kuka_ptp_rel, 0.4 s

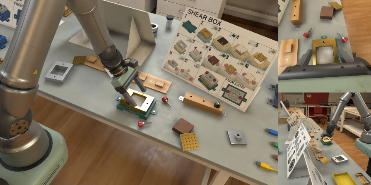R joints 19 29 9 129 -76 44 -34, 423 -213 62, 0 -63 -78, -100 0 0, 80. Torso joints 529. Base. Camera -204 -481 802, 63 27 -73, 43 -90 5

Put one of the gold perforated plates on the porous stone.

PTP_REL {A1 9.22, A2 0.14, A3 -1.23, A4 -7.43, A5 11.61, A6 3.08, A7 -7.99}
